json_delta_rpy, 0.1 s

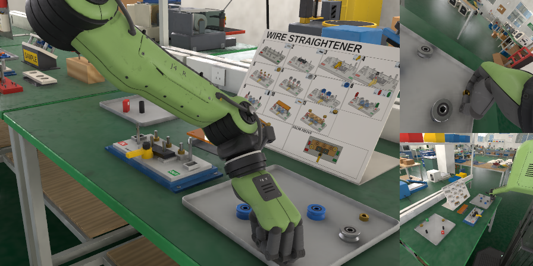R 238 -574 1, 0 1 -100, -24 -97 -1, 5, tips 17 32 106, 18 59 108, 6 43 74, -10 40 66. Base. Camera -263 -874 423, 69 63 -35, 68 -74 1

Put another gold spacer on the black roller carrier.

{"arm": {"grip": 0.02, "thumb": {"thumb_x": 0.9, "thumb_y": 2.0, "thumb_z": -1.3}, "index": {"index_x": 1.4, "index_y": -1.4, "index_z": -1.4}, "ring": {"ring_x": 0.0, "ring_y": 0.0, "ring_z": -2.1}}}
